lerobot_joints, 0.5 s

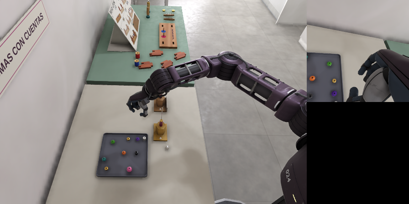R joints 89 49 -85 87 -114 73 -108, 601 -235 181, -4 24 -97, 88 -46 -15, 16, tips 14 20 91, 14 59 91, 5 37 63, -8 34 56, -17 33 50. Torso joints 694. Base. Camera 481 272 832, 8 -66 -74, -99 -15 3
{"j1.pos": 88.6, "j2.pos": 49.4, "j3.pos": -85.5, "j4.pos": 87.0, "j5.pos": -113.8, "j6.pos": 73.3, "j7.pos": -107.7, "grip.pos": 19, "thumb_x.pos": 13.7, "thumb_y.pos": 19.6, "thumb_z.pos": 90.7, "index_x.pos": 14.1, "index_y.pos": 59.0, "index_z.pos": 91.4, "middle_x.pos": 5.2, "middle_y.pos": 36.6, "middle_z.pos": 62.9, "ring_x.pos": -8.3, "ring_y.pos": 33.8, "ring_z.pos": 55.9, "little_x.pos": -17.3, "little_y.pos": 32.7, "little_z.pos": 50.2, "t1.pos": 693.8, "forward.pos": 0.0, "left.pos": 0.0, "turn_left.pos": 0.0}

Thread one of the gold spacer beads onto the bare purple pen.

{"j1.pos": 92.6, "j2.pos": 47.6, "j3.pos": -91.8, "j4.pos": 85.9, "j5.pos": -125.4, "j6.pos": 73.7, "j7.pos": -104.7, "grip.pos": 19, "thumb_x.pos": 13.6, "thumb_y.pos": 19.4, "thumb_z.pos": 90.8, "index_x.pos": 13.4, "index_y.pos": 58.9, "index_z.pos": 91.7, "middle_x.pos": 4.8, "middle_y.pos": 36.2, "middle_z.pos": 62.9, "ring_x.pos": -8.3, "ring_y.pos": 33.9, "ring_z.pos": 56.1, "little_x.pos": -17.8, "little_y.pos": 32.6, "little_z.pos": 50.1, "t1.pos": 693.0, "forward.pos": 0.0, "left.pos": 0.0, "turn_left.pos": 0.0}
